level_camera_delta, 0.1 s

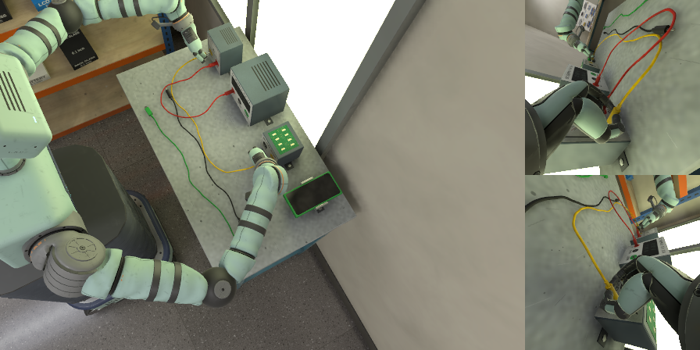R 96 1134 423, 28 94 19, -48 -3 88, 3, tips 14 26 90, 16 46 91, 5 38 52. L -96 1131 775, 34 94 6, -46 11 88, 2, tips 15 -28 90, 15 -47 92, 6 -38 52. Base. Camera 1971, 8 94 32, 100 -9 0

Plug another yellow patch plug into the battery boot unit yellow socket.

R503499501500500500497t500503499i501494496m500500500 L503499501500500500498t501493497i502507496m500500500
